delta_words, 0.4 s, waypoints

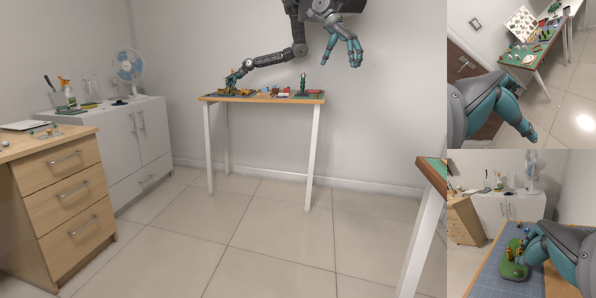R 36 193 1784, -25 84 -49, -88 1 47, 2, tips 14 34 125, 16 58 126, 7 44 66, -10 42 58. L 411 24 926, -8 100 1, -58 -6 81, 96, tips 15 12 123, 21 -106 124, 4 -106 125, -13 -107 122. Base. Camera 1063, -1 34 94, 100 3 0

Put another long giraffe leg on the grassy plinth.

R down 1 open 1t500498500i500501500m500500500r500500500 L right 0 B500500500
